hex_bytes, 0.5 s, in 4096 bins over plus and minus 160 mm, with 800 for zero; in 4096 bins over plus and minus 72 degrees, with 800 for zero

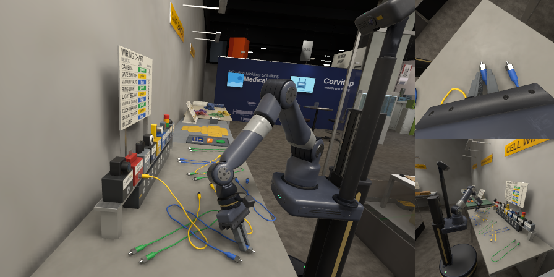R 151 458 520, 40 87 -29, -58 -1 -82, 12. Base. Camera 474, 2 26 97, 100 -9 0

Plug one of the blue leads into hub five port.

800800800800800800CA3800800800
